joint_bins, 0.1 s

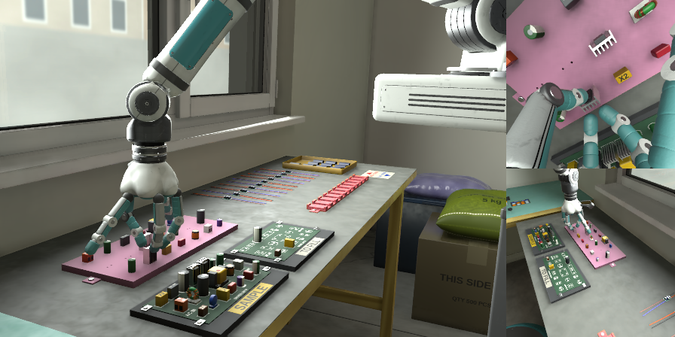R joints -49 61 81 0 37 -148, 458 457 41, 0 0 -100, -96 -29 0, 21, tips 0 -19 147, 113 -37 129, 11 15 146, -11 15 147, -113 -37 129. Torso joints 762. Camera -272 999 348, 66 -73 -18, -74 -67 3

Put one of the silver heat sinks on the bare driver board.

128 129 127 128 127 128 35 128 128 128 128 128 128 128 128 128 128 128 128 128 128 128 128
